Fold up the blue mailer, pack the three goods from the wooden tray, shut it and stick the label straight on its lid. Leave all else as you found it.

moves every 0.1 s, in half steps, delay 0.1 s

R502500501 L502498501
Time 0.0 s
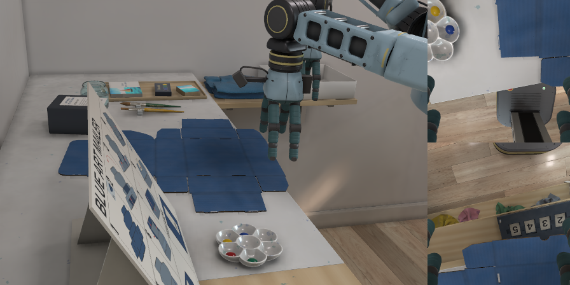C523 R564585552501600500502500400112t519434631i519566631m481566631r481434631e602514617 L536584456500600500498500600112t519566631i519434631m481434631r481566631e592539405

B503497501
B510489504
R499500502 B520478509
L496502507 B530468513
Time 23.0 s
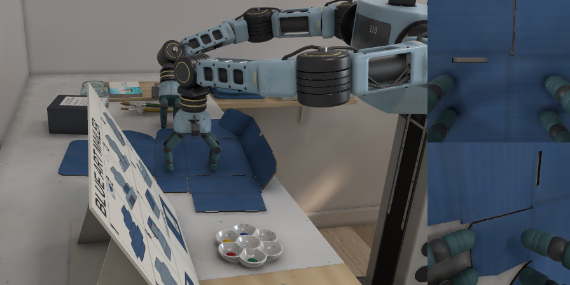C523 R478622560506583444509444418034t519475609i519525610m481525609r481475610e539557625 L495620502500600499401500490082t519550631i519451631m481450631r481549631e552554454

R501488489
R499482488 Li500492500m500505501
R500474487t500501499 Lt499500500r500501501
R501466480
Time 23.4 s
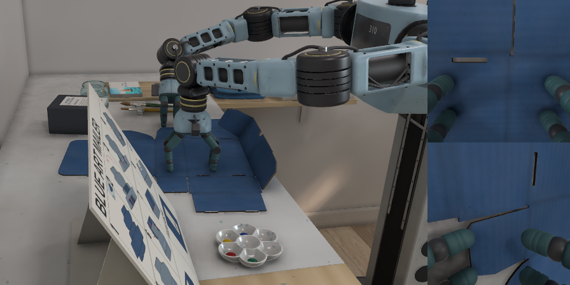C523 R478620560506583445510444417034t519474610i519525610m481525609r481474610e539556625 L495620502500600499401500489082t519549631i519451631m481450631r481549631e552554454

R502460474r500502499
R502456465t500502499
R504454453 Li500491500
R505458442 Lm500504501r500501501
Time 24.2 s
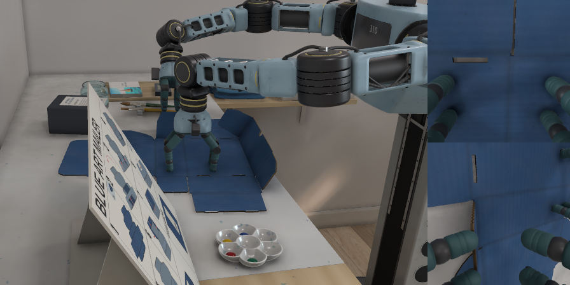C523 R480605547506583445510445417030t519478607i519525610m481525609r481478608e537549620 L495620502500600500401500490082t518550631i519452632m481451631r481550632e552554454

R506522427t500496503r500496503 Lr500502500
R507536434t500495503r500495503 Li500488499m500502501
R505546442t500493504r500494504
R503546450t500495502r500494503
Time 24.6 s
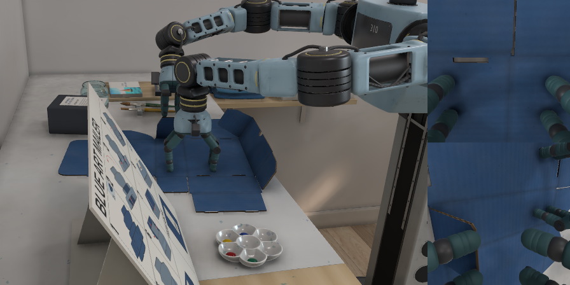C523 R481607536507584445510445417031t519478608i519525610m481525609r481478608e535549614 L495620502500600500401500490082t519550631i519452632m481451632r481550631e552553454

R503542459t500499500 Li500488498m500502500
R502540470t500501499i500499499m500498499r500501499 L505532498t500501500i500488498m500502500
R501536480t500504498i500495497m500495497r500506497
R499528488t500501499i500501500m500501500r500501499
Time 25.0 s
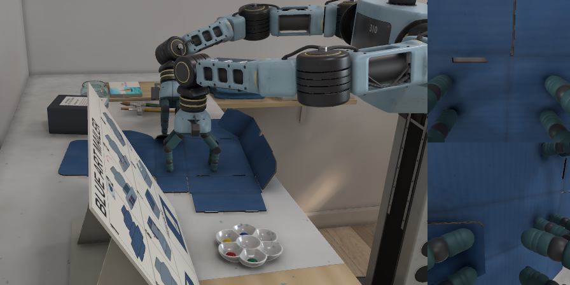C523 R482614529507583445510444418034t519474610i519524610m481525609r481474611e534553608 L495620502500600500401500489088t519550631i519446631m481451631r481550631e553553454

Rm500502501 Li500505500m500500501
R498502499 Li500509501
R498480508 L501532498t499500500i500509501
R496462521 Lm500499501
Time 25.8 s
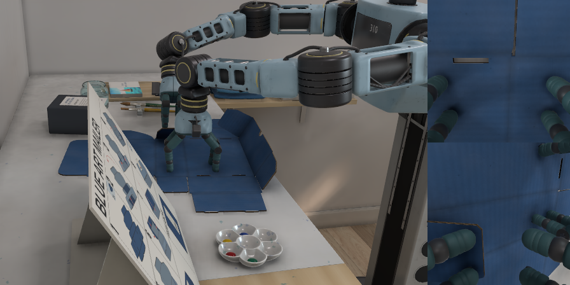C523 R481608534506583445510444418034t519475609i519525609m481525609r481475609e535550614 L495620502500600501401500489088t518551631i519446630m481452631r481550631e553553453

R485470603 Li500507501m500498502
R492484611503500499500 Li500506501
R515500611507500499500 Lm500498501
R535516606512500499500 Li500505501
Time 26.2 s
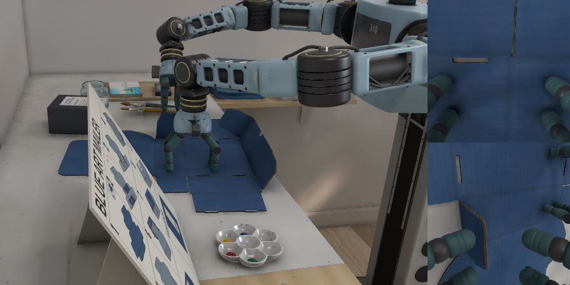C523 R480603551506583445510445417034t519475609i519525609m481525609r481475610e539548627 L495620502500600500401500489084t518550631i519450631m481451631r481551631e553553454

R548524603515500501500 Lt500500501
R554528600518500500500 Lm500497501
R558532597518498500500
R561540590516498499500 L503534499t501500500i500504500
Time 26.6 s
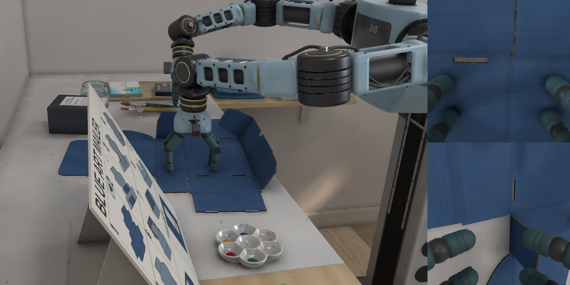C523 R487606567504587451510451414034t519475609i519525609m481525609r481475610e545547638 L495620502500600500401500489084t518550631i519450631m481451631r481551631e553553454

R562552580512498499500 Lr500499500
R560554563510500498500 Lm500496500
R550548544
R534532526 Li500502500
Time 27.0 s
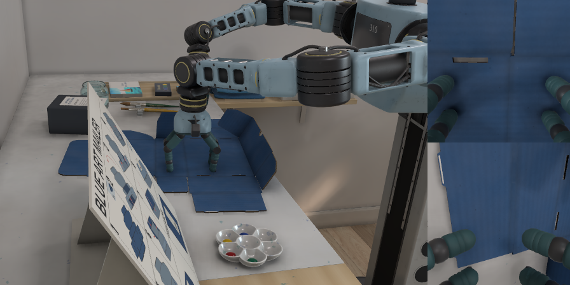C523 R497614581504590458511457410034t519475609i519525609m481525609r481475610e555547649 L495620502501600500401501489082t519550631i519452631m481451632r481551631e553553454

R516518513
Li500501500m500495500
Li500501501r500498500
R498502499
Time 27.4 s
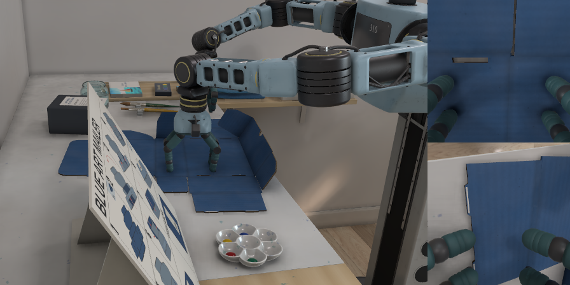C523 R502618585504591459510459410034t519475609i519525609m481525609r481475610e558548652 L495620502500600500401500489082t519550631i519451631m481451631r481551631e553553454

Li500500501
R498502499 Lm500495500
R499508497
R499516497 Lt500500501
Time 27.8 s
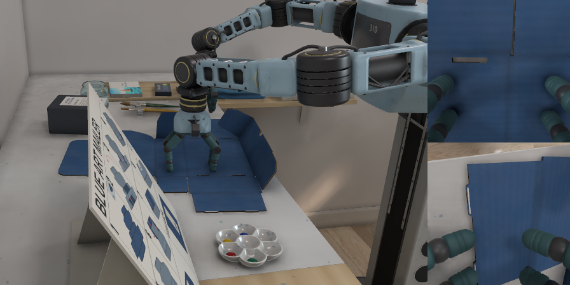C523 R502618585505591459510459410034t519475609i519525609m481525609r481475610e558548652 L495620502500600500401500489082t519550631i519451631m481451631r481551631e552553454

R499522497
R498522499502500501500 Li500499501
R499520497 Lm500494501r500498501
R498516495 Lt500501500m500494500
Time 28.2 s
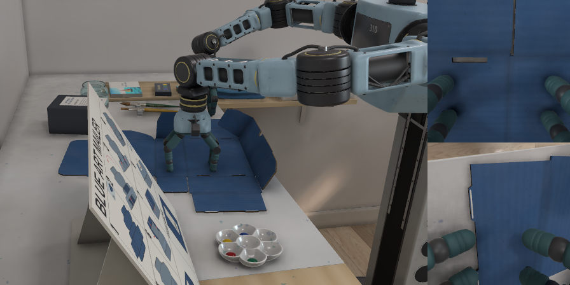C523 R502621585505591459510459409034t519475609i519525609m481525609r481475610e558549651 L495620502500600500401500489082t519549631i519451631m481450631r481550631e552553454

R498512490
R500508487 Li500499500r500499500
R501504485 Li500498500
R502502483
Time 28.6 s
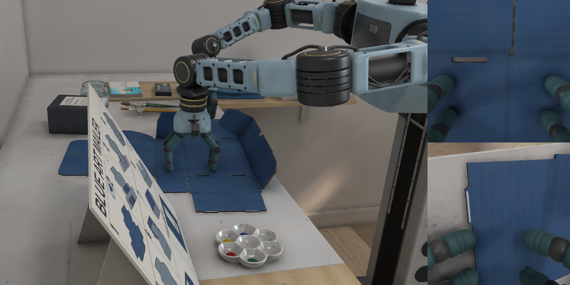C523 R502623583504591460510459409034t519475609i519525609m481525609r481475609e557550650 L495620502500600500401500489082t519549631i519451631m481450631r481550631e552553454

R500498487
R500494487 Lt500502500
R499490488
R499486488
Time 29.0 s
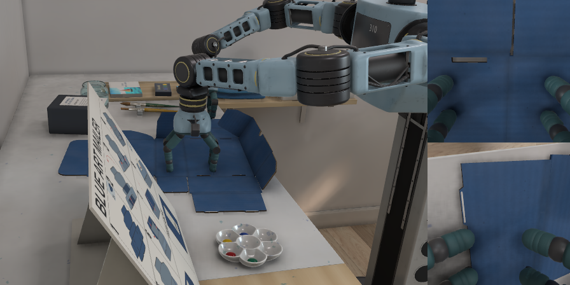C523 R502622583504592460510460409035t519474610i519525609m481525609r481474610e556550650 L495620502500600500401500489082t519549631i519451631m481450631r481550631e552553454

R499482488r500501499 Li500497501
R500480487e498488499
R501476485 Li500497500
R500472482501500498500r500502499 Lt500503501
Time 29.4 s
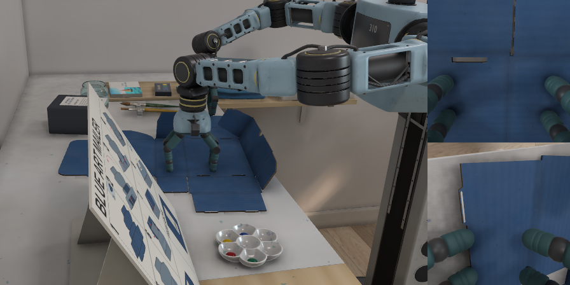C523 R502619583504592460510460409035t519474610i519525609m481525609r481474610e557548650 L495620502501600499401501489082t519550631i519451631m481448631r481550631e552553454

R501470476506500501500t500502499 Lr500499501
R502468470512500502500 Li500496500m500498499
R502466461517500502500
R504468453520500501500t500502498r500502498
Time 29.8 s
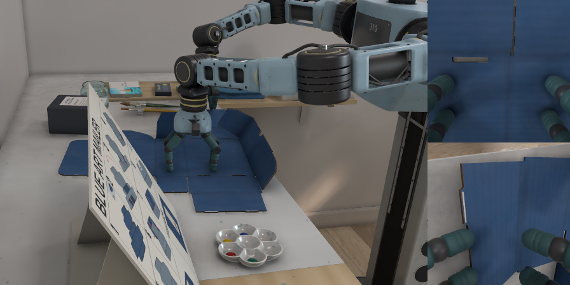C523 R502613581504593465511464407035t519474610i519525609m481525609r481474610e556546650 L495620502500600499401500489082t519550632i519451631m481448631r481550631e552553454

R503472445521500502500 Li500495500m500499500
R505480442521500502500t500502499 Lt499503499
R504488453517500502500 Lt500501500i500500501m500504501r500497501
Rt500500501r500500501 Lt500496500i500507501m500511501r500491500
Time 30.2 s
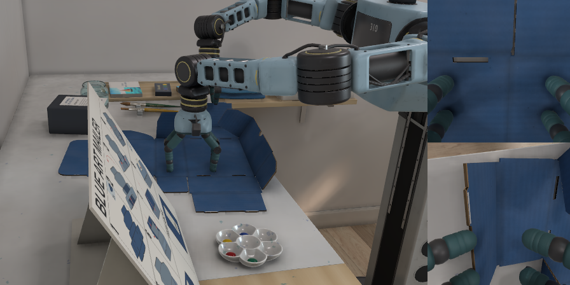C523 R503608573503597477512477403033t519476608i519525609m481525609r481476608e550542644 L495620502500600499401500489083t518551631i519451631m481447631r481550631e552553454

Lt500492500i500513501m500516501r500486500
R498506495t500499502r500499502 Li500511501m500514501r500487500
Rr500499502 Lt500493500i500508501m500511501r500490501
Rt500499502r500499502 Lt500495501i500505501m500508501r500494501
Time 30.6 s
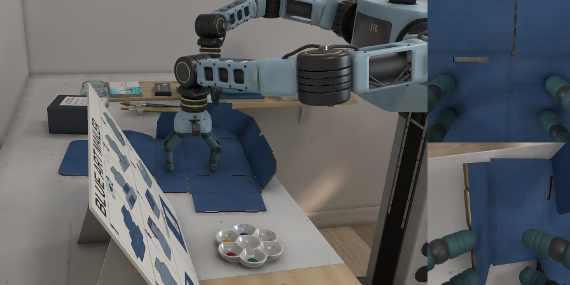C523 R504607571502598480512480403033t519476608i519525609m481525609r481476609e548540641 L495620502500600500401500489081t518549631i519452630m481449631r481549630e552553454

Rt500499502r500499502 Lt500497501i500504501m500506501r500496501
R498506504t500499502r500499502 Lt500498501i500502501m500505501r500497501
R496506521501500498500 Lm500504501r500498501
R492510541t500500502 Lt500499501i500501501m500503501
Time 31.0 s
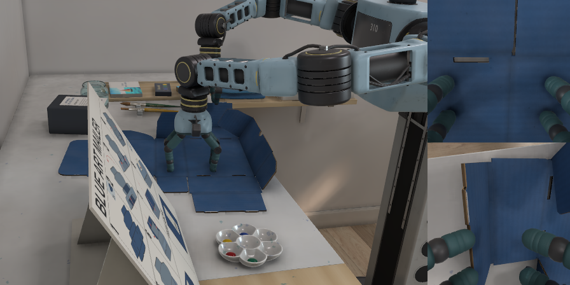C523 R503607572502598480512480403034t519475610i519525609m481525609r481475610e548540641 L495620502500600500401500489081t518549631i519452630m481450631r481549631e552553454

R490520558496502498500 Li500500501r500499501
R490532562493500501500t500500499r500500499
R491544552489500499500 Lm500503501
R493558535491500500500
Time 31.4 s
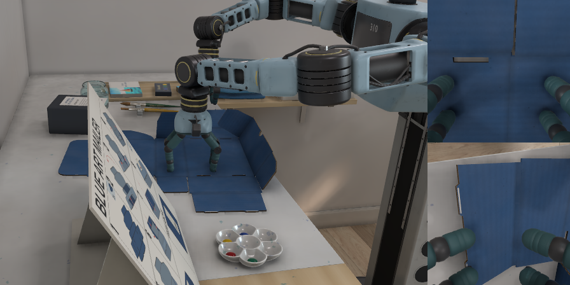C523 R502612582503597477512476404034t519475610i519525609m481525609r481475610e554543647 L495620502500600500401500489081t518549631i519452630m481449631r481548631e553553454

R495572513e502518501 Li500500501m500502501e503514499
R498570490
R501544462500500500500 Lr500500501
R504512448
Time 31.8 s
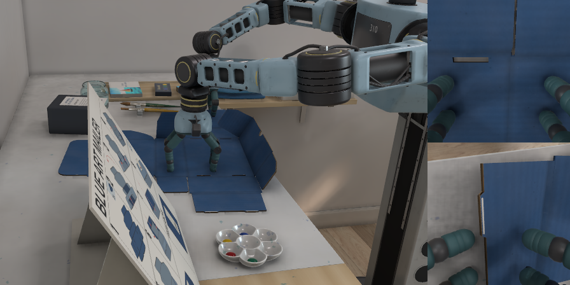C523 R502622582503597474511474404034t519475610i519525609m481525609r481475610e553546646 L495620502500600500401500489081t518549631i519452631m481449631r481548631e553553454

R503482450 Li500500501
R502464456 Lr500501500
R502458461
R502462456
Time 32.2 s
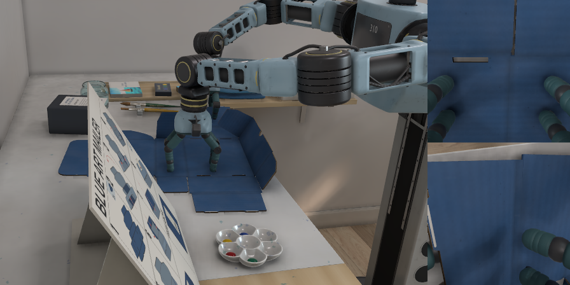C523 R503619575503597474511474404034t519475610i519525609m481525609r481475610e550545644 L495620502500600500401500489081t518549631i519452631m481449631r481548631e553553454

R503468450
R503468445
R504460448504500500500r500501500
R503454445509500500500t500501500
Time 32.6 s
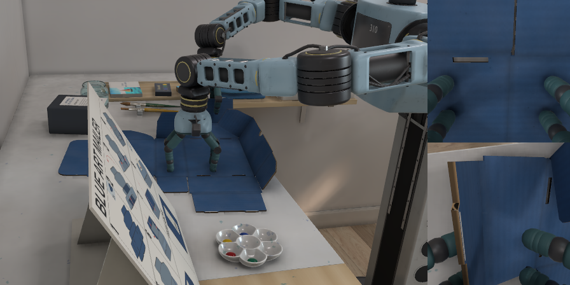C523 R504612567503597475511474404034t519475610i519525609m481525609r481475610e548543641 L495620502500600499401500489081t518549631i519452631m481449631r481548631e552553454

R504450439511500501500
R506454431513500500500
R506464422515500501500e467464429
R508476419515500501500
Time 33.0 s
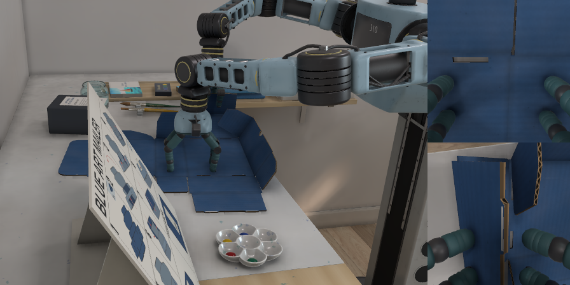C523 R505604558502598481511481402034t519475610i519525609m481525609r481475610e543539634 L495620502500600499401500489081t518549631i519452631m481449631r481548631e552553454

R506488418517500502500t500501499
R506498427517500502500r500501499
R505506437515500501500
R503508454511500501500
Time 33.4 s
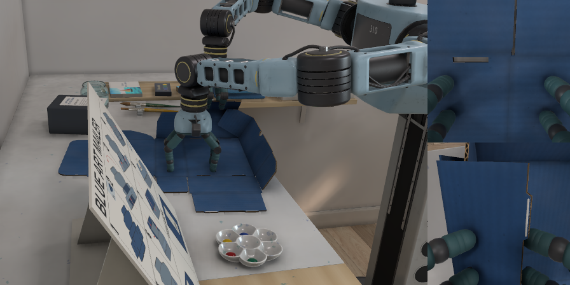C523 R507601545501600491511491401033t519476609i519525609m481525609r481476609e538534619 L495620502500600500401500489081t518549631i519452631m481449631r481548631e552553454

R501508471
R498504495t500499501r500500501
R493498521497500501500r500499501
R491494547496500500500
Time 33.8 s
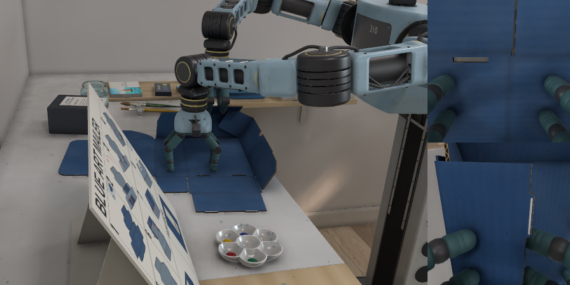C523 R507601541500600495512495401034t519475609i519525609m481525609r481476609e536533613 L495620502500600500401500489081t518549631i519452631m481449631r481548631e552553454

R488490575494500499500r500499501
R485486598492500498500
R481480619488500496500t500500501
R483464624488500496500
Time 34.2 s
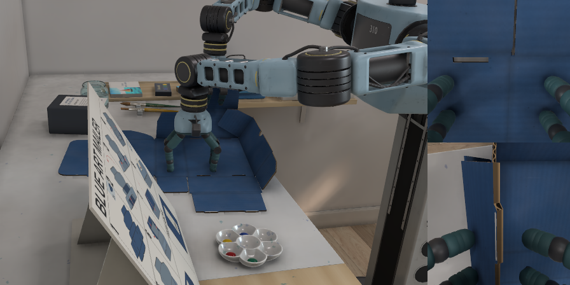C523 R506599554501600491512491401034t519475610i519525609m481525609r481475610e539533623 L495620502500600500401500489081t518549631i519452631m481449631r481548631e552553454

R483438615492500498500t500500499
R489432587t500500499
R492452550
hold
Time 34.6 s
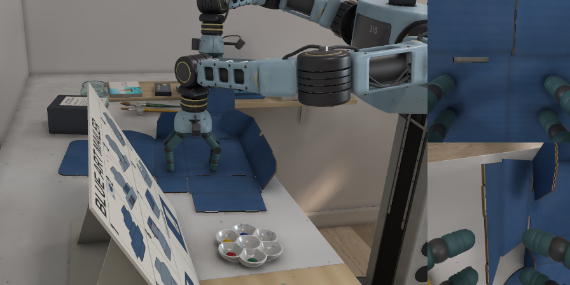C523 R504589572501599485512485402034t519475609i519525609m481525609r481475610e548533639 L495620502500600499401500489081t518549631i519452631m481449631r481548631e553553454

R495494504
hold
hold
R496502498
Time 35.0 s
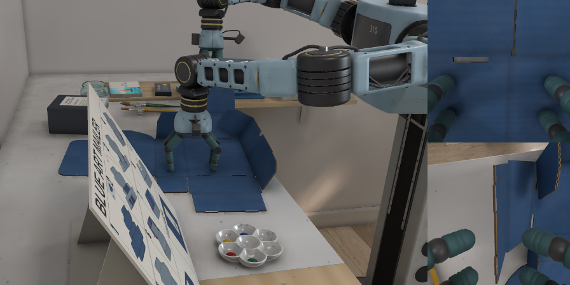C523 R503588573501599486512486402034t519475609i519525609m481525609r481475610e550533641 L495620502500600499401500489081t518549631i519452631m481449631r481548631e552553454

hold
hold
R495502497
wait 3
R504498488502488501500t500497502i500502502m500503502r500498502
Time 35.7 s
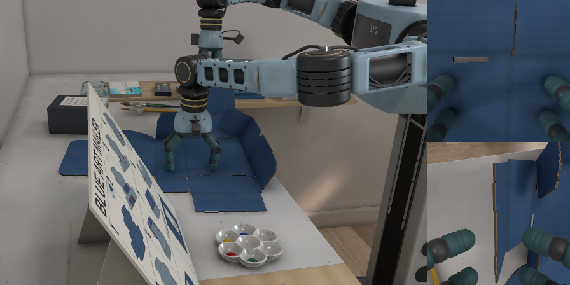C523 R503588573501599486512486402034t519475609i519525609m481525609r481475610e549533640 L495620502500600499401500489081t518549631i519452631m481449631r481548631e552553454

R509494478505472503500t500486514i500516516m500516516r500484516 Lt500501500i500498500m500501500r500502500
R518488464509450505500t500482521i500519521m500519521r500481521 Lt500503500i500496500m500498500r500504500
R524486454511434506500e481476463 Lt500505500i500494500m500497500r500506500
R529484448512424506500i500509508m500509508r500492508e479476458 Lt500506500m500496501
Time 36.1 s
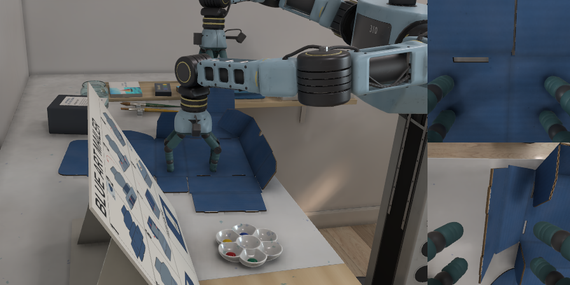C523 R505586570502599489530489405065t519459627i519540626m481540626r481460626e548532638 L495620502500600500401500489081t518549631i519452630m481449631r481548631e553553454

R531486444512420506500t500497503i500503503 Lt500507500i500492501m500495501r500507500
R536490444512420506500t500498501 Lt500508500i500491501r500506500
R538498443511420506500r500499500 Lt500509499i500493500m500494500r500502500
R546510441507420504500 Lt500509499i500496500m500493500
